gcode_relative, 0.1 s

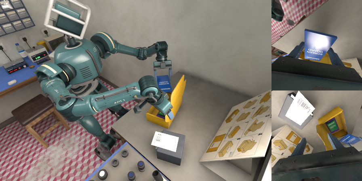R 624 -108 205, 15 35 -93, -91 43 1, 74. L 493 216 122, 19 -36 -91, 88 47 0, 81. Base. Camera 784 -533 729, -44 62 -65, 87 48 -12

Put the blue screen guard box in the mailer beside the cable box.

T1 G91 G1 X1.2 Y0.5 Z0.1 A-0.2 B0.1 C0.1 S70.7
T2 G91 G1 X6.3 Y-17.9 Z0.5 A0.0 B0.2 C-4.4 S78.8
